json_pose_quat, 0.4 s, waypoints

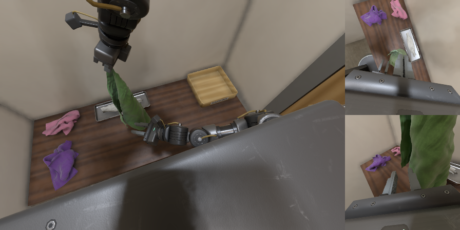R 413 45 184, 56 77 -30, 81 -59 0, 28. L 508 48 468, 24 39 -89, 85 -53 0, 2. Base. Camera 110 -22 821, 43 -16 -89, -34 -94 0
{"right": {"position": [0.413, 0.045, 0.184], "rotation": [0.269, -0.718, -0.367, -0.528], "gripper": 0.028}, "left": {"position": [0.508, 0.048, 0.468], "rotation": [0.115, -0.850, -0.471, -0.205], "gripper": 0.002}, "base": [0.000, 0.000, 0.000]}

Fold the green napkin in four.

{"right": {"position": [0.412, 0.045, 0.184]}, "left": {"position": [0.508, 0.048, 0.469], "gripper": 0.003}}
